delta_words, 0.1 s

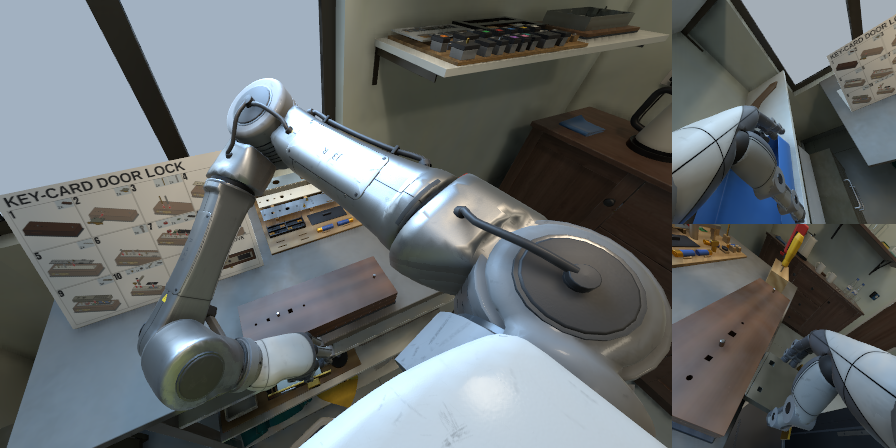R -73 536 151, 0 100 0, 94 0 33, 74, tips 11 7 134, 26 97 136, 7 98 135, -11 47 60. L -619 195 -128, 0 100 0, 63 0 -78, 104, tips 9 10 133, 25 -112 135, 7 -113 135, -11 -113 131. Base. Head -39 46. Camera 581, 0 72 70, 100 0 0

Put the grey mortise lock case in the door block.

R left 1 up 2 away 3 close 15t504542492i498478499m499477496r500500500 L right 0 tipaway 0 B500500500
